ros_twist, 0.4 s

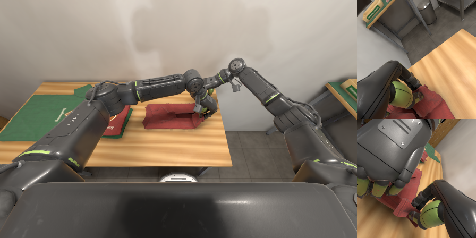R 536 -125 97, -1 15 -99, 0 99 15, 3, tips 15 34 125, 22 52 126, 5 53 126, -13 48 122, -28 49 109. L 417 -125 97, 0 15 -99, 0 99 15, 3, tips 13 -35 125, 20 -53 126, 4 -54 125, -13 -49 123, -28 -49 109. Base. Head 0 58. Camera 93 -2 596, 53 0 -85, 0 -100 0

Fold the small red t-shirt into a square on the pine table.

right_twist: {linear: {x: 0.000, y: 0.051, z: 0.037}, angular: {x: 0.07, y: 0.00, z: 0.00}}
right_gripper: {position: 0.000}
right_thumb: {thumb_x: 0.000, thumb_y: 0.000, thumb_z: 0.000}
right_index: {index_x: 0.000, index_y: 0.000, index_z: 0.000}
right_middle: {middle_x: 0.000, middle_y: 0.000, middle_z: 0.000}
right_ring: {ring_x: 0.000, ring_y: 0.000, ring_z: 0.000}
right_little: {little_x: 0.000, little_y: 0.000, little_z: 0.000}
left_twist: {linear: {x: 0.000, y: 0.052, z: 0.037}, angular: {x: 0.08, y: 0.00, z: 0.00}}
left_gripper: {position: 0.000}
left_thumb: {thumb_x: 0.000, thumb_y: 0.000, thumb_z: 0.000}
left_index: {index_x: 0.000, index_y: 0.000, index_z: 0.000}
left_middle: {middle_x: 0.000, middle_y: 0.000, middle_z: 0.000}
left_ring: {ring_x: 0.000, ring_y: 0.000, ring_z: 0.000}
left_little: {little_x: 0.000, little_y: 0.000, little_z: 0.000}
cmd_vel: {linear: {x: 0.000, y: 0.000}, angular: {z: 0.000}}
head: {pan: 0.00, tilt: 0.00}
